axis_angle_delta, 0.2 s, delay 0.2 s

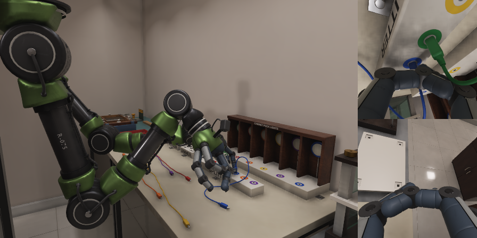R 404 -459 177, -26 -78 -57, -92 1 40, 0, tips 0 -11 146, 12 -22 97, -12 24 146. L 718 -161 41, 46 -36 -81, 87 37 33, 0, tips 0 8 144, 12 21 97, -12 -12 143. Base. Camera 83 -842 419, 48 86 -19, 87 -49 0

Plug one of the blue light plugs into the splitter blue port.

right position: 0.0 0.0 0.0; thumb: 0.0 -0.1 0.0; index: 0.0 0.0 0.0; middle: 0.0 0.1 0.0
left position: 0.0 0.0 -0.8; rotation: 0.53 0.58 0.62 0.7; thumb: 0.0 -1.6 -0.8; index: 0.0 0.0 0.0; middle: 0.0 2.2 -1.2
base: 0.0 0.0 0.0
